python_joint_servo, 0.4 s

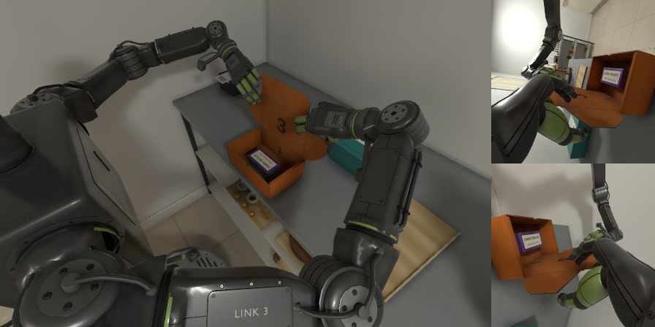R joints 70 33 -48 71 116 -82 -101, 565 -101 1021, 38 49 -79, -56 80 22, 63, tips 15 8 125, 24 86 126, 7 85 126, -10 40 66, -21 39 59. L joints 84 46 -76 74 137 -71 -110, 557 145 1018, 41 -46 -79, 53 82 -20, 57, tips 15 -11 125, 24 -83 126, 6 -83 125, -10 -40 66, -21 -40 59. Torso joints 384. Base. Camera 183 -376 1428, 34 56 -75, 81 -58 -7
right.servo_j([1.228, 0.577, -0.844, 1.232, 2.025, -1.427, -1.762])
right.gripper.move(0.063)
right.move_thumb(0.015, 0.008, 0.125)
right.move_index(0.024, 0.086, 0.126)
right.move_middle(0.007, 0.085, 0.126)
right.move_ring(-0.010, 0.040, 0.066)
right.move_little(-0.021, 0.039, 0.059)
left.servo_j([1.468, 0.795, -1.327, 1.293, 2.389, -1.237, -1.920])
left.gripper.move(0.057)
left.move_thumb(0.015, -0.011, 0.125)
left.move_index(0.024, -0.083, 0.126)
left.move_middle(0.006, -0.083, 0.125)
left.move_ring(-0.010, -0.040, 0.066)
left.move_little(-0.021, -0.040, 0.059)
torso.move(0.384)
base.move(0.000, 0.000, 0.000)

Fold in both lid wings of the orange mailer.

right.servo_j([1.229, 0.573, -0.845, 1.229, 2.021, -1.424, -1.761])
right.move_little(-0.022, 0.039, 0.059)
left.servo_j([1.468, 0.795, -1.327, 1.292, 2.389, -1.237, -1.919])
left.move_little(-0.021, -0.040, 0.060)
